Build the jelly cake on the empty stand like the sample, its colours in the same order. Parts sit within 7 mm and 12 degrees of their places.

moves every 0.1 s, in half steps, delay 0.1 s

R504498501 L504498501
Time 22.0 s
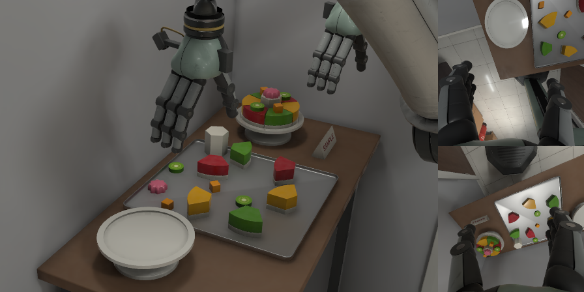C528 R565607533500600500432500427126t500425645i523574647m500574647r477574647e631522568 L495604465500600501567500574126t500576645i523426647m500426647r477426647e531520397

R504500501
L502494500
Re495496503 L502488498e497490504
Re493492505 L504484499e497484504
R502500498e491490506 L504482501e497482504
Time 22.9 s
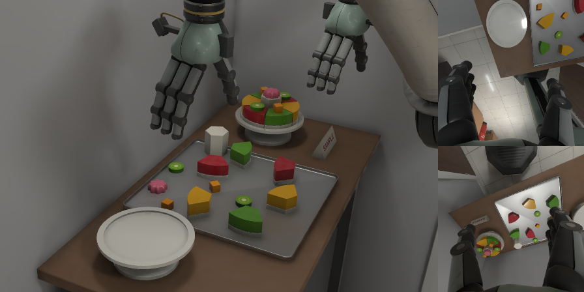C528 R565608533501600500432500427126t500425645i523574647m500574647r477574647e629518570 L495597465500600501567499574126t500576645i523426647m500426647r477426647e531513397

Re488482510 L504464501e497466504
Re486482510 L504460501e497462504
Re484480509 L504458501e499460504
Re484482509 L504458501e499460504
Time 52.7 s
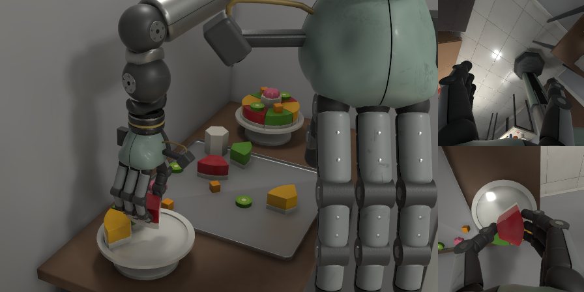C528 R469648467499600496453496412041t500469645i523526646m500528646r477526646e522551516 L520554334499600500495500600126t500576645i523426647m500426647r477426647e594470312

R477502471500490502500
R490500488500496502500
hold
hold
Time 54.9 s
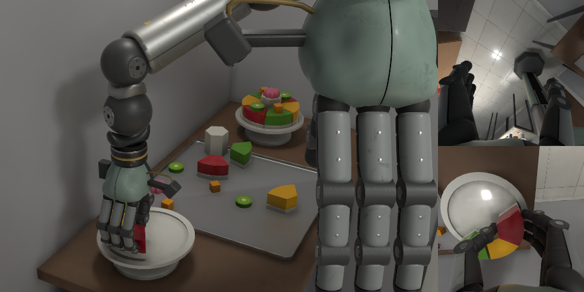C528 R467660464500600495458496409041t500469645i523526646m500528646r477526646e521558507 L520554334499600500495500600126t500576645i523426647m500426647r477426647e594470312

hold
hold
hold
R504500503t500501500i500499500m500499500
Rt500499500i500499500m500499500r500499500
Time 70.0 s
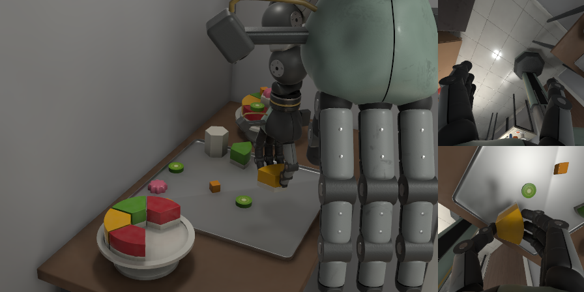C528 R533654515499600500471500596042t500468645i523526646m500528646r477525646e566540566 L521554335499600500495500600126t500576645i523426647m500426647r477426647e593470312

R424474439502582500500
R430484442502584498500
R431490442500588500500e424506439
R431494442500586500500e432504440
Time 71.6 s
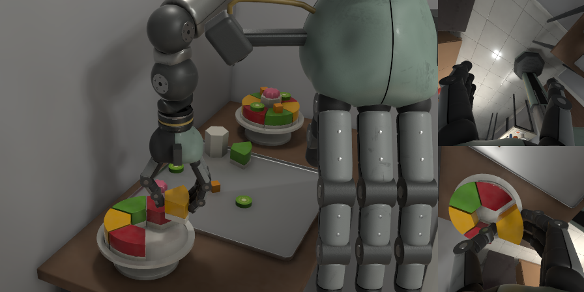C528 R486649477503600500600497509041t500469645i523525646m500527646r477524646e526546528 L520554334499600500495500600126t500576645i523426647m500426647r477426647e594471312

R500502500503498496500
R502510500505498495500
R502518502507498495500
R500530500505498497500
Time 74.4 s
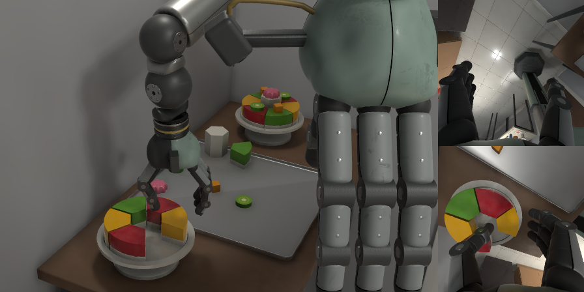C528 R487651483507600506599493509060t500460645i523538647m500538647r477538647e526546527 L520554334499600501495499600126t500576645i523426647m500426647r477426647e593470312

R539484597506510501500
R545490608506512501500
R546492610507512503500
R545496606507512503500
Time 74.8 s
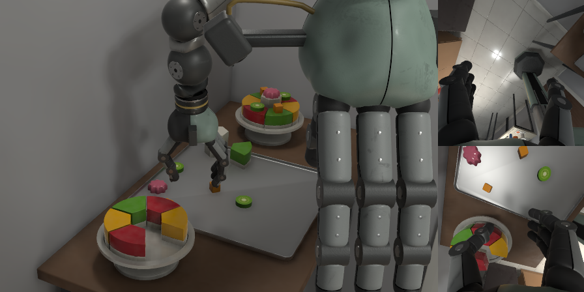C528 R495648502506599509600494502060t500460645i523538647m500538647r477538647e534543540 L520554334499600500495499600126t500576645i523426647m500426647r477426647e593470312

R543498606508512501500
R543498606510512502500
R545498608510512502500e560490550
R545500608508512501500e557488543
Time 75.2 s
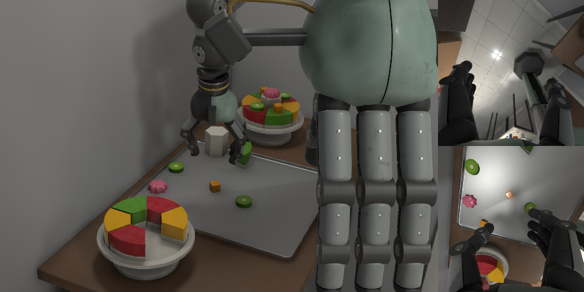C528 R505648529505599516600496491060t500460645i523538647m500538647r477538647e551541557 L520554334499600500495499600126t500576645i523426647m500426647r477426647e593470312

R543502606508512501500
R543506606510512502500
R542512603508512501500
R542522600508510501500
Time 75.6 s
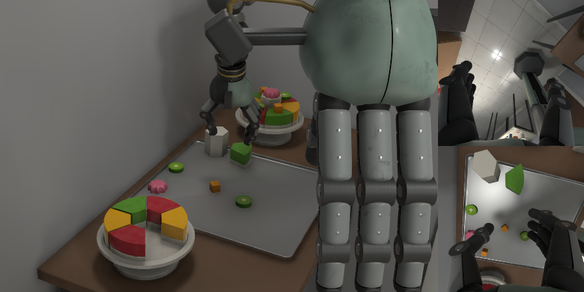C528 R513649549505598520599498483060t500460645i523538647m500538647r477538647e561540564 L520554334499600500495500600126t500576645i523426647m500426647r477426647e593470312

R540536589506508501500
R531546573506506501500
R518544544504504501500
R507534516
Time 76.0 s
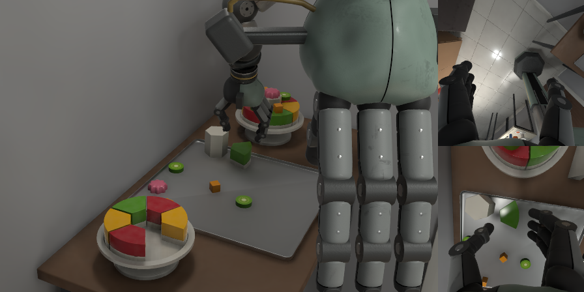C528 R520658568506597524597499477060t500460645i523539647m500538647r477538647e570541568 L520554335499600500495500600126t500576645i523426647m500426647r477426647e593470312

R504518503
hold
hold
hold
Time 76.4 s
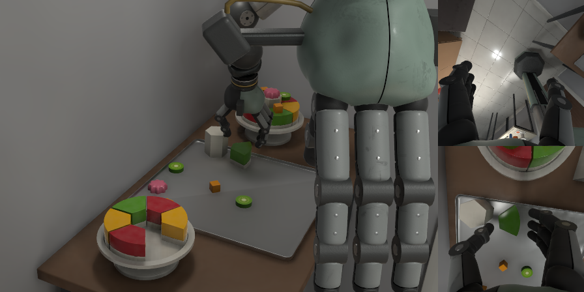C528 R520662569506597524597500477060t500460645i523539647m500538647r477538647e569543567 L520554334499600500495500600126t500576645i523426647m500426647r477426647e593470312

hold
hold
R501498496
hold
hold
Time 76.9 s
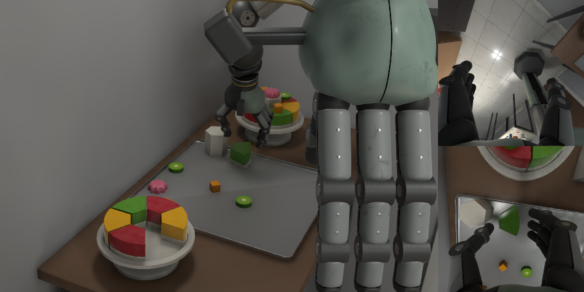C528 R520662569506597524597500477060t500460645i523539647m500538647r477538647e569543567 L520554335499600500495500600126t500576645i523426647m500426647r477426647e593470312

hold
R500504498500502500500
R499510496
R499520496
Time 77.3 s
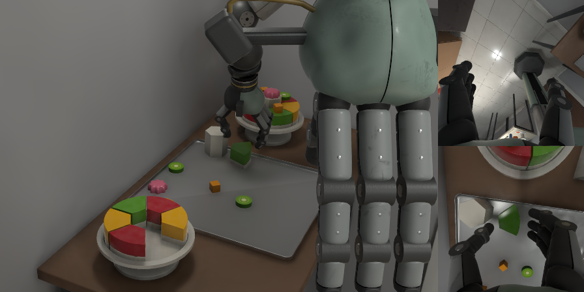C528 R520663568506597524597500476060t500460645i523539647m500538647r477538647e568543567 L520554335499600500495500600126t500576645i523426647m500426647r477426647e593470312

R500530498502502500500
R500534498e476510487
R502532498500500500500
R502524498
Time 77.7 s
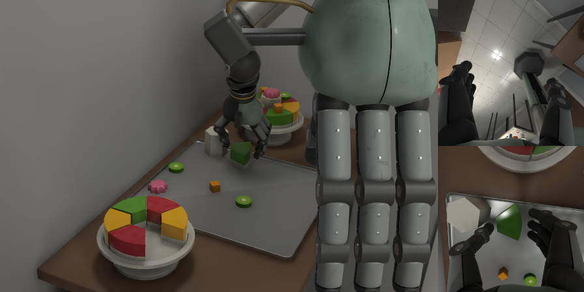C528 R520671568507597524597499475060t500460645i523539647m500538647r477538647e563546565 L520554334499600500495500600126t500576645i523426647m500426647r477426647e593471312

R502516498
hold
hold
R502498500
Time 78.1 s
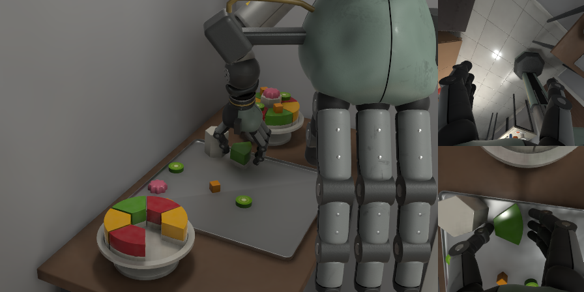C528 R520673568507597524597499475060t500460645i523539647m500538647r477538647e563548564 L520554334499600500495500600126t500576645i523426647m500426647r477426647e593471312

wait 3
R502500498t500504500i500496500m500496500r500496500
R502502498t500505500i500495500m500495500r500495500
Rt500505500i500495500m500495500r500495500
Rt500505500i500495500m500495500r500495500
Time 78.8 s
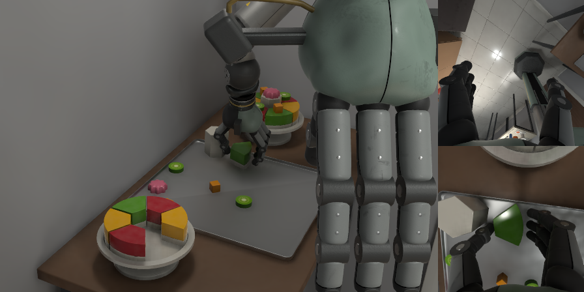C528 R520673568507597524597500475054t500463645i523535647m500535647r477535647e563548564 L520554334499600500495500600126t500576645i523426647m500426647r477426647e593471312

Rt500505500i500495500m500494500r500494500
Rt500505500i500494500m500494500r500494500
Rt500505500i500494500m500494500r500494500
Rt500500499i500494500m500499500r500494500
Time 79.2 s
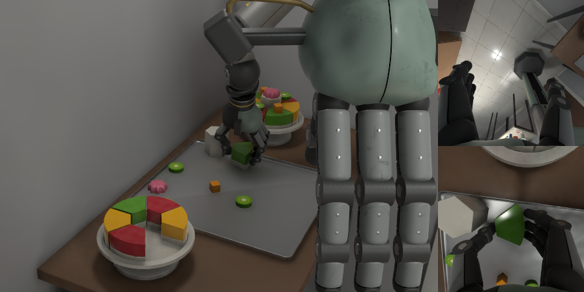C528 R520673568507597524597499475045t500467645i523530647m500529647r477529647e562548564 L520554334499600500495500600126t500576645i523426647m500426647r477426647e593471312

Ri500494500r500494500
Ri500499500r500494500
Rt500501500i500499499m500498499r500499499
R502496500t500506500i500498499m500496499r500499499
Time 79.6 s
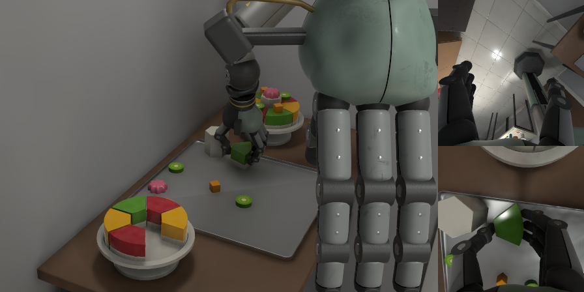C528 R520673568507597524597499475046t500465645i523526647m500529647r477523647e562548564 L520554335499600500495500600126t500576645i523426647m500426647r477426647e593471312

R502488500m500497499
R500476498
R498452491500502500500t500504499
R495428481500504500500
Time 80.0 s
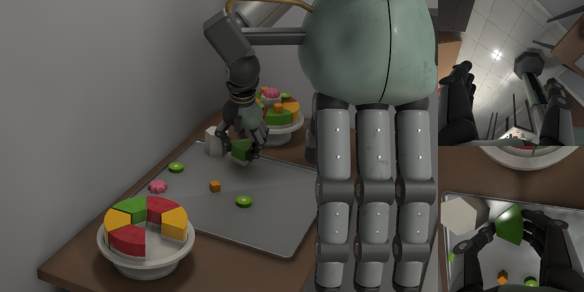C528 R520670568507597524597499475042t500467645i523525647m500527647r477524647e563547564 L520554335499600500495500600126t500576645i523426647m500426647r477426647e593471312

R489414461500506500500
R479412441500510500500
R468426421500514498500
R463444405500516498500
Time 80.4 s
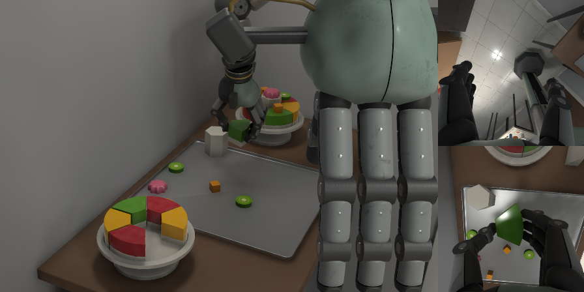C528 R516652558508597524595500469042t500468645i523525647m500527646r477524647e566541566 L520554335499600500495500600126t500576645i523426647m500426647r477426647e593471312

R459462395500520498500e419486454
R459476393500522498500e411482443
R459486393500522500500e407478432
R459494393500522500500e410488424
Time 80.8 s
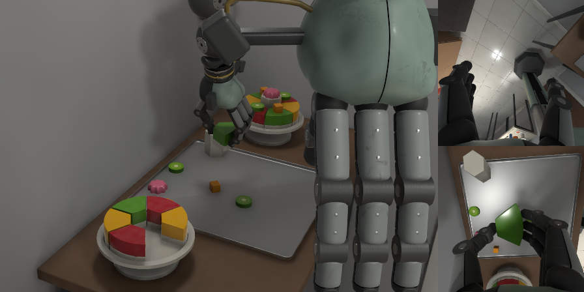C528 R506645533513597522589499454041t500468645i523525647m500527646r477524647e546537554 L520554334499600500495500600126t500576645i523426647m500426647r477426647e593470312

R459496393500524500500e416488417
R460496391498524500500e421486412
R457496392498524500500e430492409
R458500388498524500500i500497500m500497500r500498500e439502405
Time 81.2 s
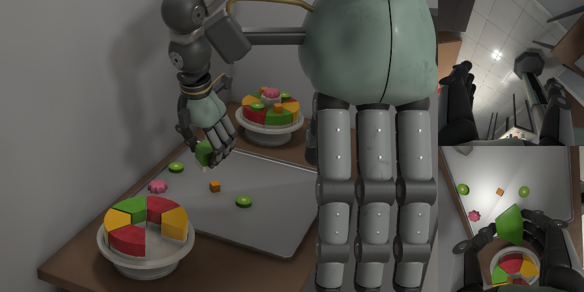C528 R497645509517597519579498438041t500468645i523525647m500527646r477524647e529534535 L520554334499600500495500600126t500576645i523426647m500426647r477426647e593470312

R458498388498524500500e444500400
R459498393498524500500e454504400
R459502393500522500500
R461504393500520500500
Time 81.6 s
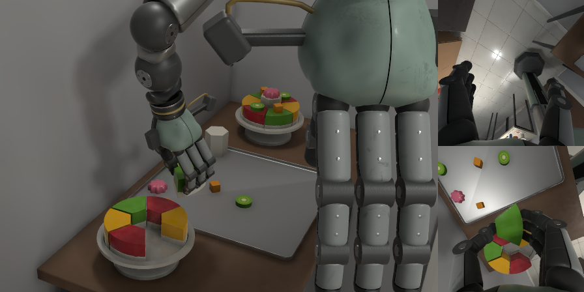C528 R487645485521596515567497425041t500468645i523524647m500526647r477523647e519536514 L520554334499600500495500600126t500576645i523426647m500426647r477426647e593470311

R462506399498518500500
R466508410498516502500e480522399
R477512437500510502500e491514419
R487510463500506502500e496508444
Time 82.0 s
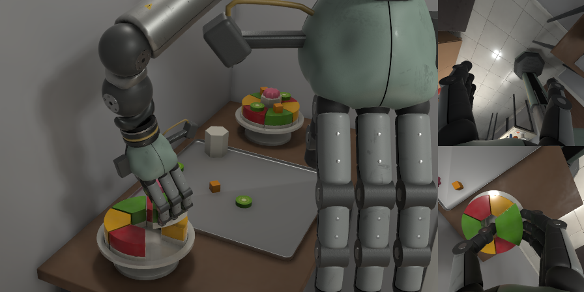C528 R480647467523596512558496419041t500468645i523524647m500526647r477523647e516540497 L520554334499600500495500600126t500576645i523426647m500426647r477426647e593470311

R496506487
hold
hold
hold
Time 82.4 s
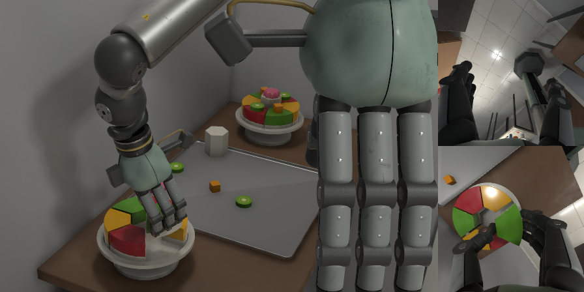C528 R479649464523597512557497418040t500468645i523524647m500526647r477523647e516541491 L520554334499600500495500600126t500576645i523426647m500426647r477426647e594470312

hold
hold
R504498503
R503498505
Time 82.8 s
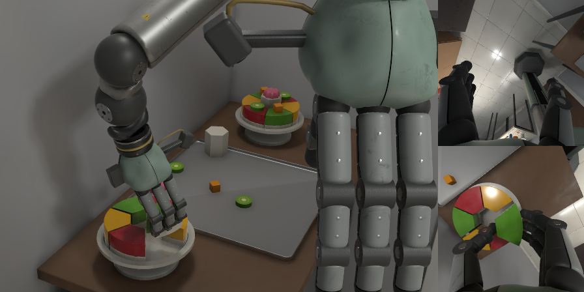C528 R479649464523597512557497418040t500468645i523524647m500526647r477523647e516541491 L520554334499600501495499600126t500576645i523426647m500426647r477426647e594470312

hold
R503498505
hold
hold
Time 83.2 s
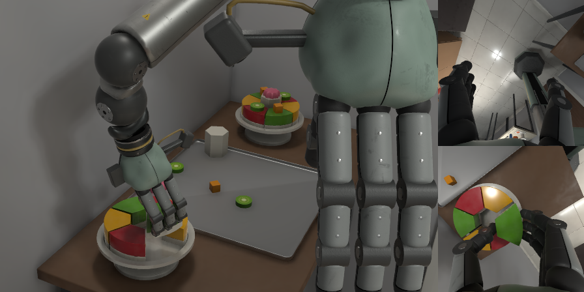C528 R479649464523597512557497418040t500468645i523524647m500526647r477523647e516541491 L520554334499600500495499600126t500576645i523426647m500426647r477426647e594470312

R504502501504500499500
R506510499507502497500
R506526501
R501538504502500500500
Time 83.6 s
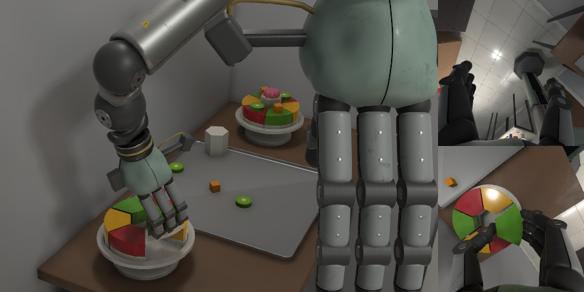C528 R479652464524596515556498417040t500468645i523524647m500526647r477523647e516544487 L520554334499600501495499600126t500576645i523426647m500426647r477426647e594470312

R501542506
R500536508
R501526506
R502516502
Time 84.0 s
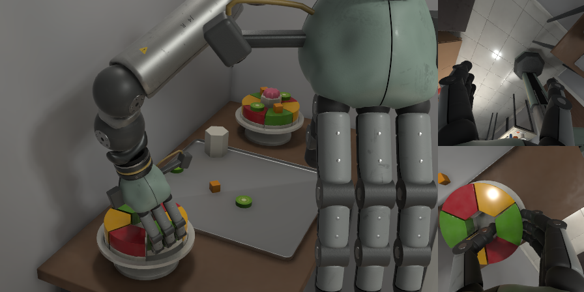C528 R479659465524596515556499417040t500468645i523524647m500526647r477523647e517549484 L520554334499600500495499600126t500576645i523426647m500426647r477426647e594470312

hold
R504500503
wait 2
R504500503t500503500i500498499
Rt500501500i500499500m500499500r500499500
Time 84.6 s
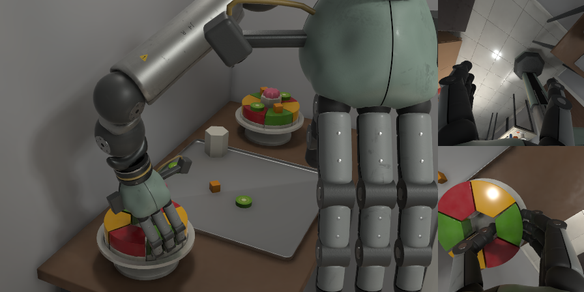C528 R479661465524596515556499417040t500468645i523524647m500526647r477523647e517551483 L520554334499600501495499600126t500576645i523426647m500426647r477426647e594470312

Rt500499500i500501500m500501500r500501500
hold
Rt500499500i500502500m500502500r500502500
Rt500499500r500502500
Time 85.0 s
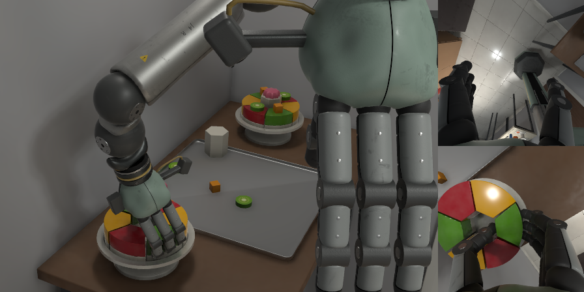C528 R479661465524596515556499417042t500467645i523525647m500527647r477524647e517551483 L520554334499600501495499600126t500576645i523426647m500426647r477426647e594470312

R504496503t500497500i500503500m500503500r500504500
R504488503t500492500i500508500m500508500r500508500
R504468503t500491500i500511500m500509500r500511500
R504452503t500494500m500507500
R502458500t500498500
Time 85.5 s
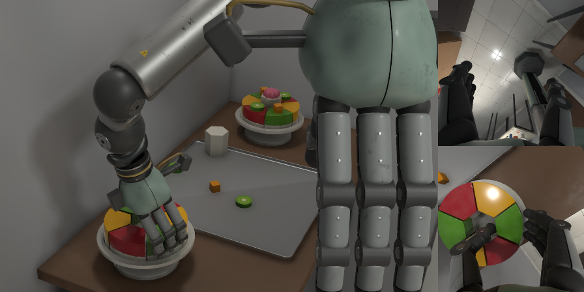C528 R479658465524596515556499417055t500461645i523532647m500534647r477531647e517549484 L520554334499600501495499600126t500576645i523426647m500426647r477426647e594470312

R504474503t500501500
R504486503t500502500
Rt500503500
Rt500502500
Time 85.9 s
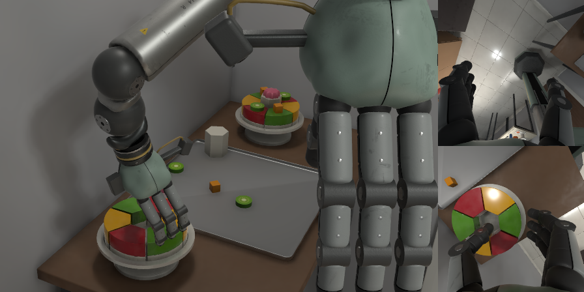C528 R479652465524596515556499417060t500459645i523537647m500537647r477536647e516544487 L520554334499600500495499600126t500576645i523426647m500426647r477426647e594470312

hold
Rr500501500
Rt500495502i500510501m500505501r500510501
Rt500486503i500526500m500517502r500528500
Rt500471502i500553490m500529501r500553490
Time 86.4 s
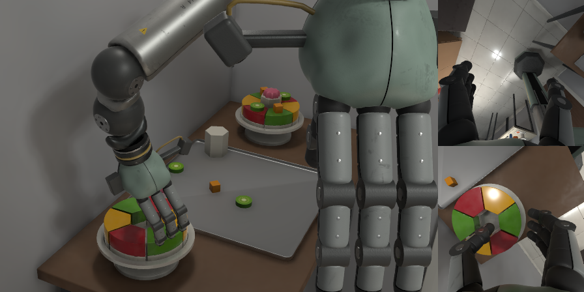C528 R479652465524596515556499417063t500459646i523542648m500540648r477542648e516544487 L520554334499600500495499600126t500576645i523426647m500426647r477426647e594470312

Rt500472500i500548487m500530499r500548487
Rt500476497i500534486m500522497r500534486
Ri500518488r500519488
Ri500511492m500504499r500511492
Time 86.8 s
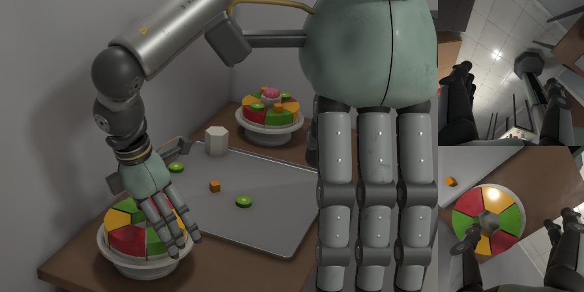C528 R479652465524596515556499417124t500430647i523594636m500572647r477594636e516544487 L520554334499600501495499600126t500576645i523426647m500426647r477426647e594470312

hold
R505498505t500500499m500498500
R507498518500498500500t500505500m500494500
R510498534498496502500t500508500m500491500
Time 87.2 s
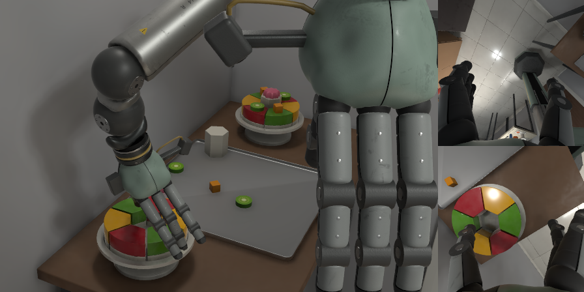C528 R479652465524596515556499417126t500426645i523603629m500573647r477603629e516544487 L520554334499600501495499600126t500576645i523426647m500426647r477426647e594470312

R516498564497494504500t500510500m500490500
R524498590497492504500t500510500m500490500
R527500607495490505500t500508500m500490500
R527498615495490507500t500507500m500489500e524474608
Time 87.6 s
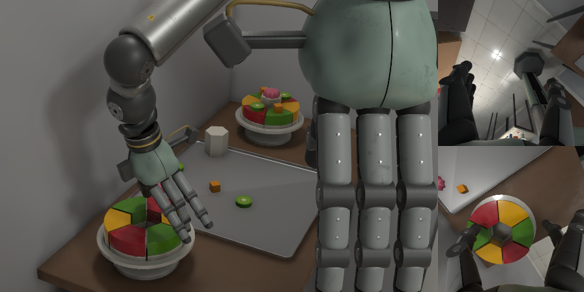C528 R482652477522596515560499420107t500436645i523602629m500561647r477603629e517541502 L520554334499600501495499600126t500576645i523426647m500426647r477426647e594470312

R529498615495488507500t500506500m500489500
R530498613495486505500t500506499m500489499e544492602
R531500616495486505500t500507499m500489500e552500601
R527498615493488507500t500508499m500496500e559498597
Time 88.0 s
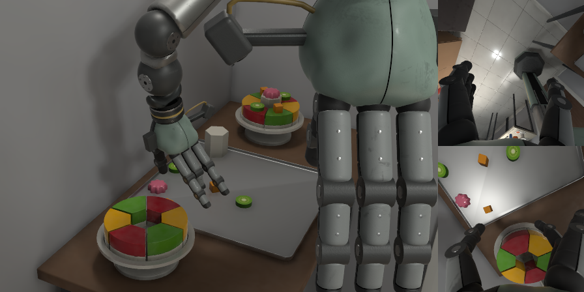C528 R487652502515598513567499426087t500444646i523602629m500549647r477603629e525537527 L520554334499600501495499600126t500576645i523426647m500426647r477426647e593470312

R527498617493486507500t500508500m500496500e568504592
R531498618493486507500t500509500
R531498616493486505500t500498500
R528498613495486505500t500501500i500498502m500492500r500498502e572506560
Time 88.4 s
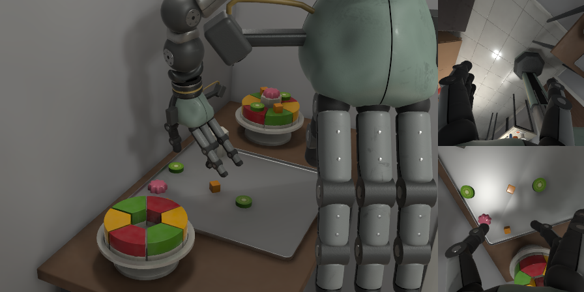C528 R494652531509599508575499434071t500453645i523602629m500542646r477603629e543536551 L520554334499600500495500600126t500576645i523426647m500426647r477426647e593471312

R527500615495486505500i500500499m500499500r500500499
R529500617493488505500t500505500
R528502613493488505500t500505500r500501499
R528506613495488505500
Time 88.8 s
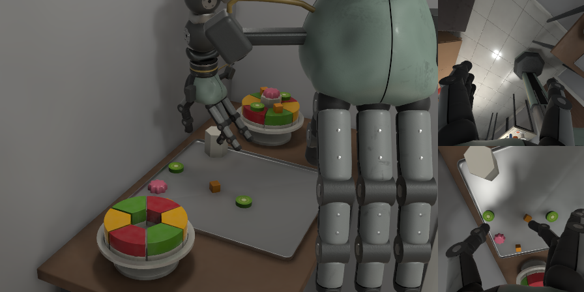C528 R499652556504600503581498442069t500453645i523599632m500540646r477600632e557537562 L520554334499600500495500600126t500576645i523426647m500426647r477426647e593470312

R527512605495488505500t500501500m500498500
R523518592495492503500t500503500i500502499m500494500r500500499
R516522564497494504500t500502500i500504496m500501500r500503497
R509520530m500502500
